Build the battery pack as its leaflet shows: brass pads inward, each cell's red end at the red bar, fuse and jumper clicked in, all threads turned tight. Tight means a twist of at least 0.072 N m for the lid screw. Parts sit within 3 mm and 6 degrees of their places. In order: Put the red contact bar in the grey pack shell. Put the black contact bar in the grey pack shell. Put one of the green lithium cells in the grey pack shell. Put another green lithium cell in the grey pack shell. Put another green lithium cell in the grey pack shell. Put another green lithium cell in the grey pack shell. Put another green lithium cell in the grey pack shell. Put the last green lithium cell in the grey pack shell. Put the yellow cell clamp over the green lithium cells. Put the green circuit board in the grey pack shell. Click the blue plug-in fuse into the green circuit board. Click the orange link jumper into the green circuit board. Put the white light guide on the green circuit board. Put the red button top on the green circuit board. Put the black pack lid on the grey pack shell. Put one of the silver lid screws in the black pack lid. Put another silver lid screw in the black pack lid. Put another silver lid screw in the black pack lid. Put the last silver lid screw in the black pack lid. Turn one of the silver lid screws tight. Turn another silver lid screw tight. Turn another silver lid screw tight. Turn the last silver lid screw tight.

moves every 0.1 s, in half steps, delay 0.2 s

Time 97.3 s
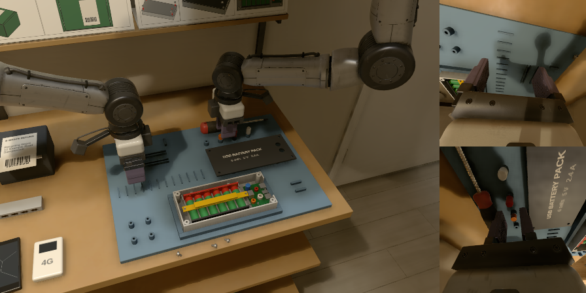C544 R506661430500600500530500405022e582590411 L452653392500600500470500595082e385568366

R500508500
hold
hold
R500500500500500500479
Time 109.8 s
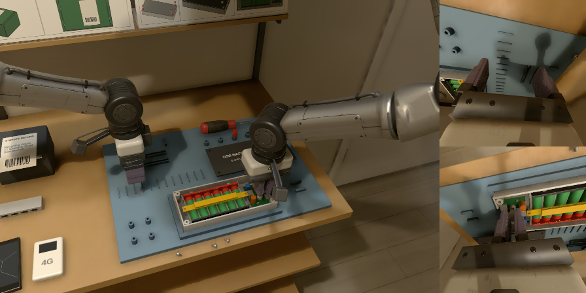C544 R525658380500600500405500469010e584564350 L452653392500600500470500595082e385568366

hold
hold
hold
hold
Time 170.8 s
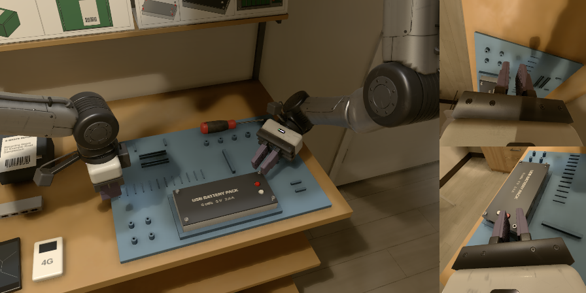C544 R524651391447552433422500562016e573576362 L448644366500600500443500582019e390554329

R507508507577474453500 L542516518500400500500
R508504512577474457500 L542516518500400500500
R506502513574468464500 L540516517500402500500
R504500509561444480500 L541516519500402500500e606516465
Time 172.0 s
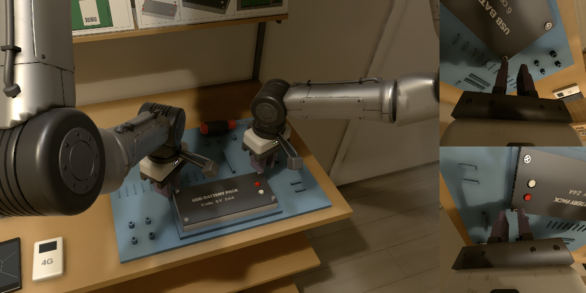C544 R526653394500600500443500418020e596573370 L475654377500600500464500407020e461562310

R499502498500388500500 L508504505500476500500
R499504498500388500500
R499504498497388499500
R497502499498388501500 L500500500500500500500
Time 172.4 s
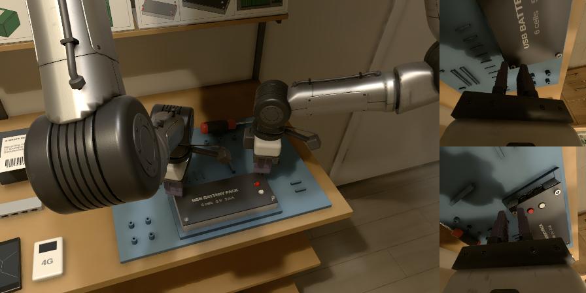C544 R526653393500600501515501401020e602578389 L477655378500600500484500401020e468561312

R497502499500388500500
R500502500500388500500 L500500500
R497502499500390500500
R497502499500390500500
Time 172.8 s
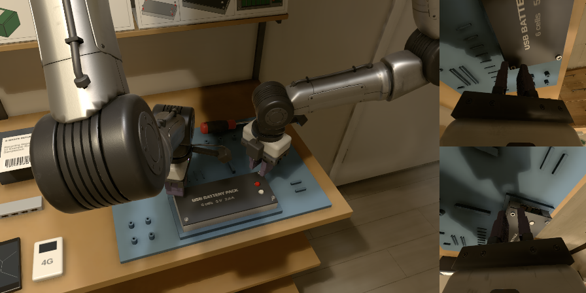C544 R525654393500600500590500456020e602582407 L478655378500600500484500401020e468561312

R499502498499388498500
R500502500499388498500
R497502499497388499500
R499502498498392501500
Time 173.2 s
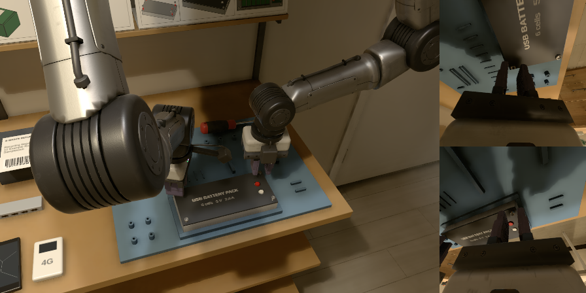C544 R525654393500600501592500539020e596584424 L477655378500600500484500401020e468561312

R499502498500398500500
R499502498500412500500
R497502499499428498500
R498500501499450498500
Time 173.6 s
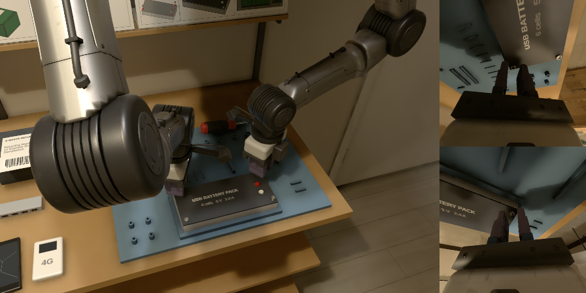C544 R525655393500600501539500592020e588584438 L477655378500600500484500401020e468561312

R500500500500470500500
R501500497498486501500
hold
R498500501
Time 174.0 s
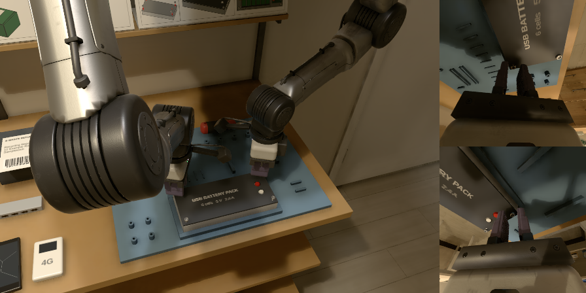C544 R525655392500600500513500599020e584584442 L477655378500600500484500401020e468561312

hold
hold
hold
hold
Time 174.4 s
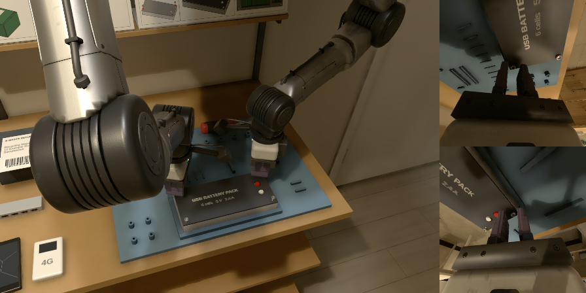C544 R525655393500600500513500599020e584583443 L477655378500600500484500401020e468561312

R500510500500500500494 L502510499502500499494
R501518502500500500480 L503518498502500499480
R501512502 L502514499
hold
hold
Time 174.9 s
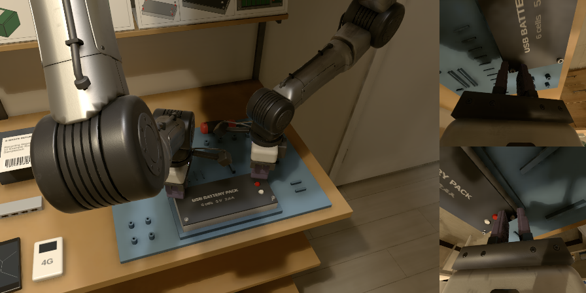C544 R525657393500600500513500599010e584584442 L478657378500600500484500401010e468562313

hold
hold
R500500500500508500500 L500500500500508500500
R500500500500550500500 L500500500500550500500
R500500500500594500500 L500500500500594500500
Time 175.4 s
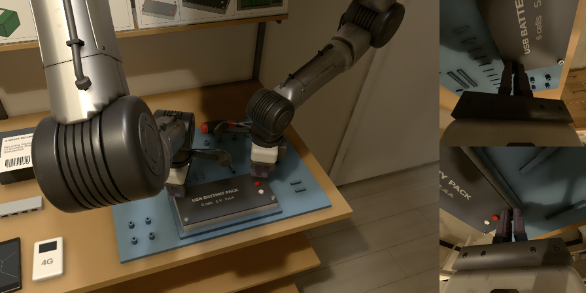C544 R525657393500600500515500599008e584584442 L478657378500600500482500402008e467562313

R499500498500614500500 L500500500500614500500e384534516
R499500498500616500500 L501500502501616502500
R500500500500618500500 L501500502501616502500
R500500500500618500500 L503500501500618500500
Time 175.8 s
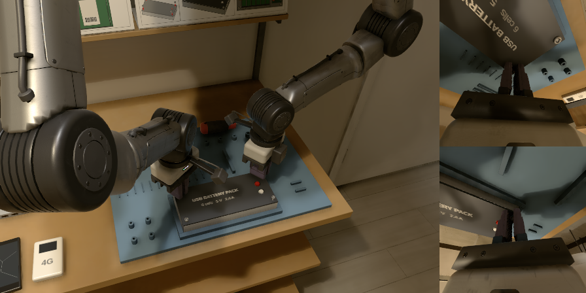C544 R525657393500600500574500567008e594584428 L478658378500600500424500435008e445569316

R500500500500616500500 L503500501500618500500e406526554
R500500500500616500500 L503500501500616500500
R499500498500616500500 L501500502500614500500
R499500498500618500500 L501500502500616500500
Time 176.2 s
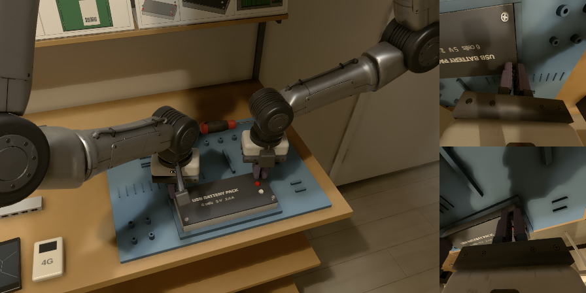C544 R525657393500600500596500473008e600583411 L478658378500600500405500530008e425574327

R499500498500618500500 L500500500500618500500
R500500500500616500500 L502500499501618502500
R499500498500616500500 L502500499501616502500
R501500497500618500500 L502500499500616500500
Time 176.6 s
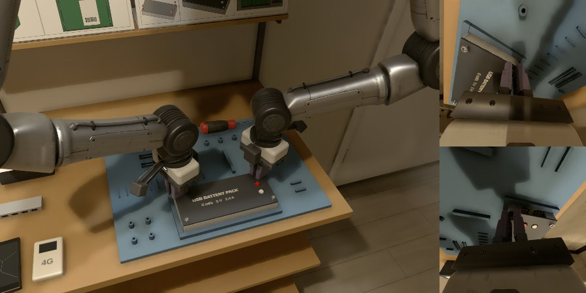C544 R525657393500600500549500413008e600580392 L478658378500600500454500589008e413578341

R499500498500618500500 L502500499500616500500e463510576
R499500498500618500500 L502500499500618500500
R499500498500616500500 L502500499500616500500
R499500498500616500500 L502500499500616500500
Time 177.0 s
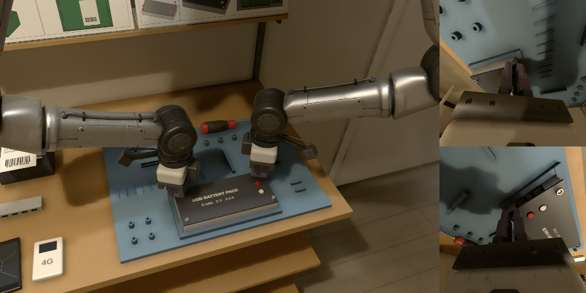C544 R525657393500600500452500412008e595575372 L478658378500600501551500586008e405580357

R499500498500616500500 L502500499500618500500
R499500498500616500500 L502500499500616500500
R499500498500616500500 L502500499500616500500
R499500498501618502500 L502500499500616500500
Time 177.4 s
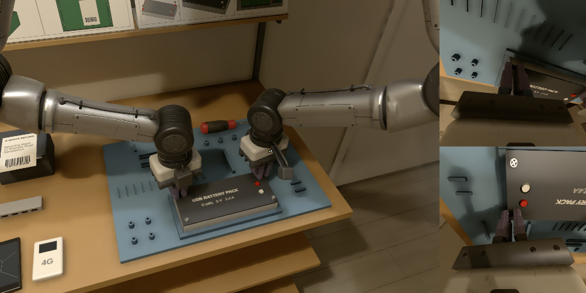C544 R525657393500600500404500471008e581567353 L478658378500600501597500525008e402581374

R501500497500618500500e408462445 L502500499500618500500
R501500497500608500500e444480472 L502500499500610500500
R500500500500566500500e483494492 L502500499501568502500
R500500500500522500500
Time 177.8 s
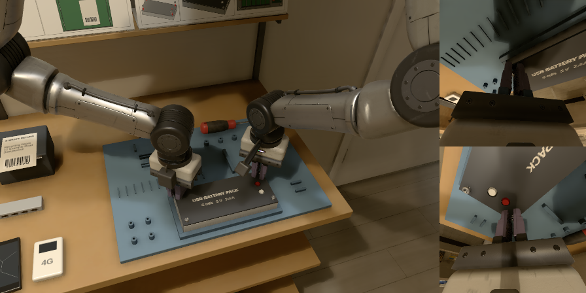C544 R525657393500600500418500557008e564560342 L478658378500600500581500441008e403581392

L499500498498502501500
hold
hold
R500500500500498500510 L499500498500498500510
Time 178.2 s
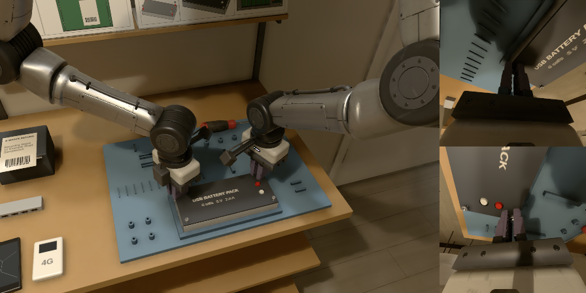C544 R525658393500600500430500572008e563560342 L478658378500600500567500426008e404580394

R500500500500498500505 L499500498500498500505
hold
hold
L502500499500500500500
hold
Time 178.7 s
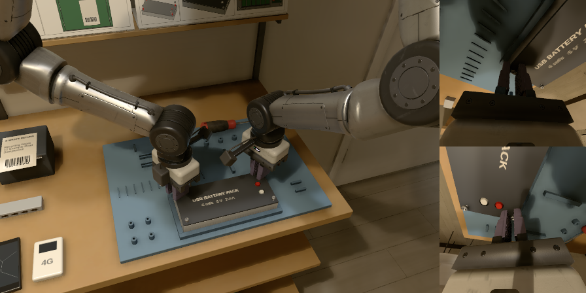C544 R526658392501600500430500572013e563560342 L478658377500600500568500427013e404580394

R497500502500492500500 L501500502500492500500
R496498500500450500500 L500498500500450500500
R498498501500406500500e587534546 L500498500500406500500
R502498499498386501500 L502498499500386500500
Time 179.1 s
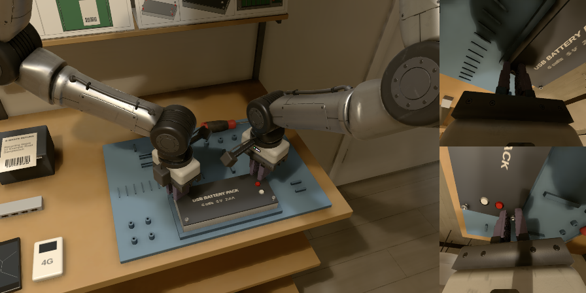C544 R525657393500600500414500551013e567561344 L478657377500600500584500446013e403581391

R501500502498382501500 L501500502500382500500
R498500501500382500500 L498500501502384499500
R499502498500382500500 L497500499502384499500
R502502499498384501500e558534593 L500500500500384500500
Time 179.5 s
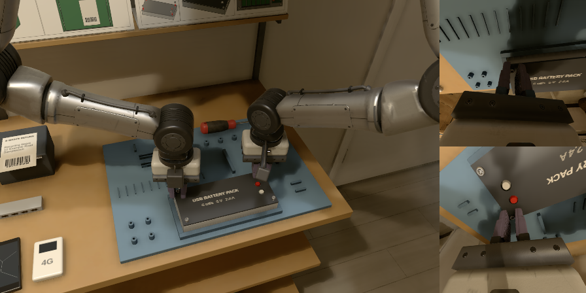C544 R525657393500600501407501464013e587570359 L478657378500600500595500532013e402581372

R501500502498384501500 L501500502500382500500
R501500502500384500500 L501500502500384500500
R499500498500384500500 L499500498500384500500e526494433
R499500498499384498500 L500500500500384500500
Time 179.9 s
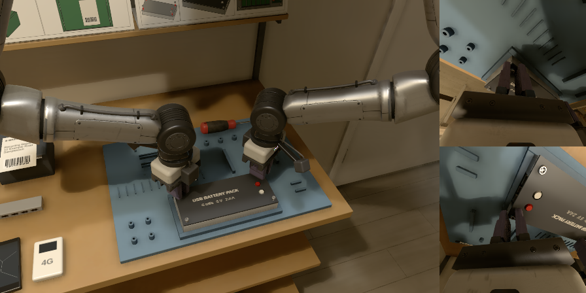C544 R525657393500600501459501409013e598577379 L478657378500600500544500590013e406580355

R499500503499384498500 L501500502500384500500
R499500503498384501500 L500500500500384500500
R500500500498384501500 L500500500500384500500
R500500500500384500500 L502500499500384500500
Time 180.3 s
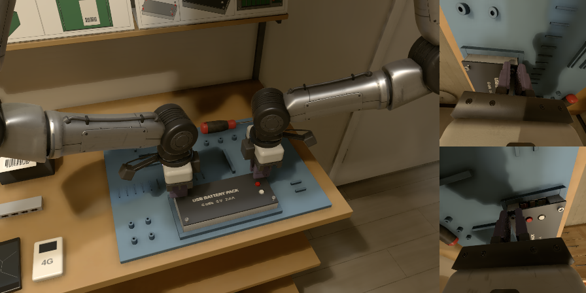C544 R525657393500600500546500411013e601581398 L478657378500600500457500590013e413578340

R500500500500384500500 L500500500501384502500e559484440
R500500500499384498500 L500500500501384502500
R498500501499384498500 L500500500500384500500
R498500501498384501500 L500500500500382500500
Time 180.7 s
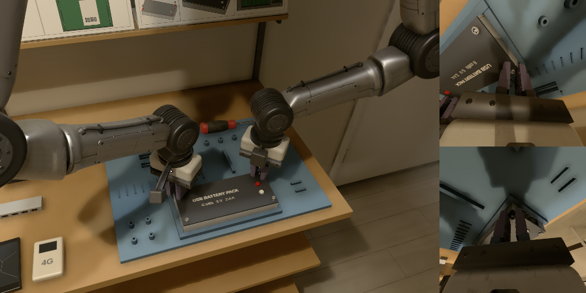C544 R525657393500600501600500491013e598584416 L478657378500600500401500512013e426574326

R500500500498384501500 L500500500500382500500
R500500500500382500500e456502579 L501500502502384499500e596472461
R499500498499384498500 L500500500501386502500
R498502501499384498500 L500500500501384502500
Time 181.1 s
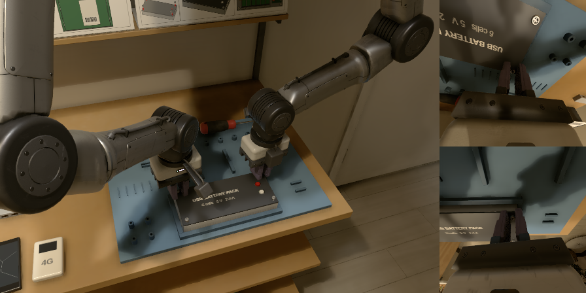C544 R525657393500600500577500564013e591584433 L478657378501600500421501439013e446568315

R501502502500392500487 L502502499500392500487e607470493
R501500502500432500500 L500500500500432500500
hold
R498500497 L500500500
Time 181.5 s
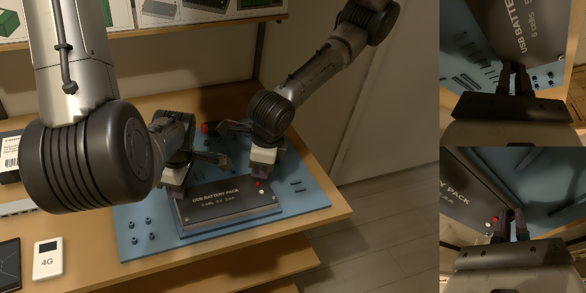C544 R525657393500600501513499599013e581583446 L478658378500600500484500401013e467563313

hold
R500500500500500500500
R500500500500508500500 L502500499500508500500
R500500500500550500500 L503502501500550500500
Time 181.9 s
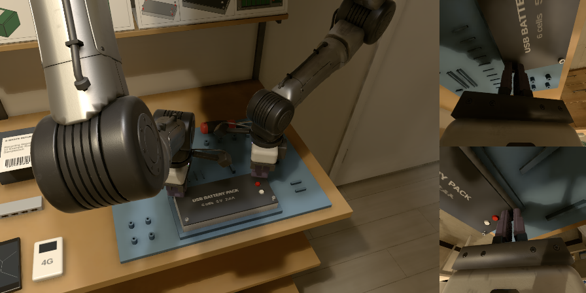C544 R525657393500600500513500599008e581583446 L478657378500600500484500401007e468562313

R500502500500594500500 L503502501500594500500e401528505
R500502500500614500500 L503502501500614500500
R499502498500618500500 L502502499500618500500
R499502498500618500500 L502502499500618500500
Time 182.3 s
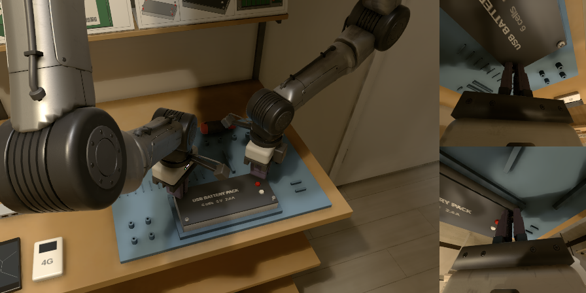C544 R525657393500600500566500575007e589584436 L478657378499600500432500427007e451567314

R499502498501618502500 L502502499500620500500e397530547
R499502498501618502500 L501502497500620500500
R499502498500618500500 L501502497500618500500
R499502498500618500500 L501502497498618501500
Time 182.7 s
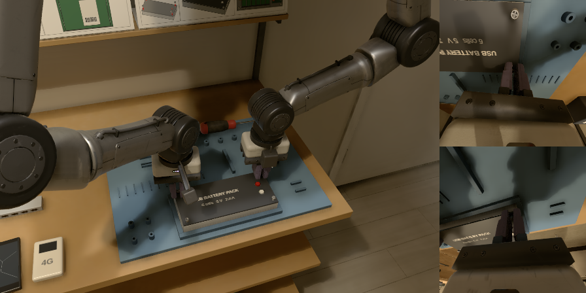C544 R525657393500600500599500484007e597584419 L478657378500600501402500519007e429573324

R497502499500618500500 L500502496498618501500
R497502499500618500500 L498502497500618500500
R497502499500618500500 L498502497500618500500
R497502499500618500500 L498502497499618503500
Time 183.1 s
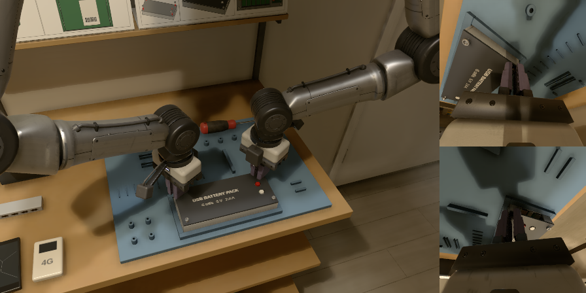C544 R525657393500600500550500413007e601582401 L478658378501600501453500588007e415577337

R497502499500618500500 L496502498501618502500e458512575
R497502499501618502500 L497502499500618500500
R497502499501618502500 L497502499500618500500
R497502499500618500500 L497502499501618502500
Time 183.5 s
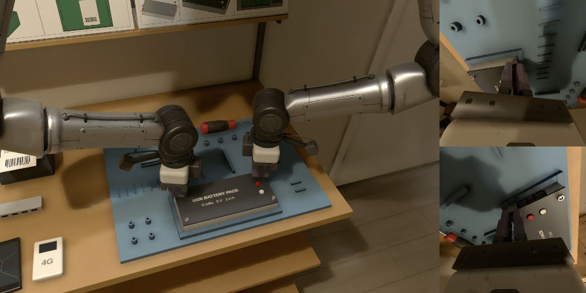C544 R525657393500600500463500407007e599578382 L478658377500600500540500592007e406580353

R497502499500618500500e458472413 L498502501501618502500
R498502501500618500500 L498502501500618500500
R498502501500618500500 L498502501500618500500
R498502501500618500500 L499502503500618500500
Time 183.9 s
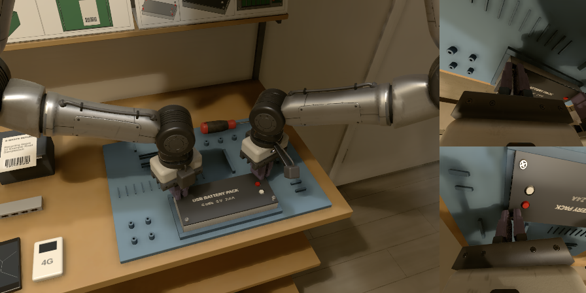C544 R525657393500600500408500460007e590571363 L478658377500600500593500537007e402581369

R498502501500618500500 L499502503500618500500
R498502501500618500500e410462434 L501502502500618500500
R498502501500610500500 L501502502500610500500
R500502500500568500500 L501502502500568500500
